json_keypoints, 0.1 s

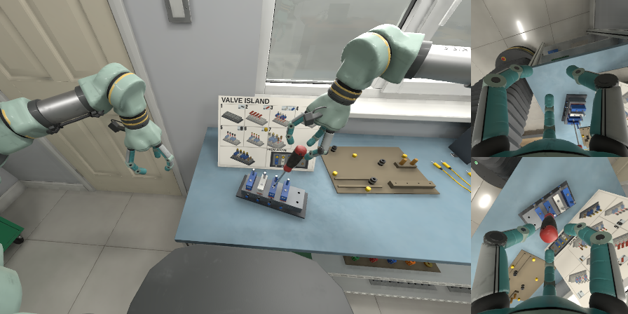R 493 -150 1052, 1 25 -97, 98 21 7, 54, tips 0 -35 147, 30 18 147, -30 17 147. L 458 278 980, 0 1 -100, 96 27 0, 62, tips 0 39 147, 34 -19 146, -34 -20 146. Base. Head 5 46. Camera 107 7 1393, 69 6 -72, 8 -100 0
{"right": {"points": [491.7, -179.8, 1168.5, 457.5, -158.0, 1049.7, 529.3, -142.6, 1054.7], "thumb": [0.0, -34.8, 146.6], "index": [30.2, 17.7, 146.6], "middle": [-30.0, 17.4, 146.8]}, "left": {"points": [457.9, 277.0, 1099.8, 497.2, 288.7, 979.8, 418.2, 266.8, 979.8], "thumb": [0.0, 39.1, 146.7], "index": [33.5, -19.5, 146.4], "middle": [-33.7, -19.8, 146.3]}, "base": [0.0, 0.0, 0.000], "head": [0.082, 0.798]}

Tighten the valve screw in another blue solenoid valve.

{"right": {"points": [491.9, -174.6, 1147.3, 457.5, -152.7, 1028.6, 529.2, -137.4, 1033.3], "thumb": [0.0, -34.9, 146.6], "index": [30.0, 17.5, 146.5], "middle": [-30.1, 17.4, 146.8]}, "left": {"points": [457.8, 277.2, 1099.8, 497.3, 288.9, 979.8, 417.9, 266.9, 979.9], "thumb": [0.0, 38.7, 147.0], "index": [33.6, -19.5, 146.3], "middle": [-34.3, -20.0, 146.2]}, "base": [0.0, -0.1, 0.000]}
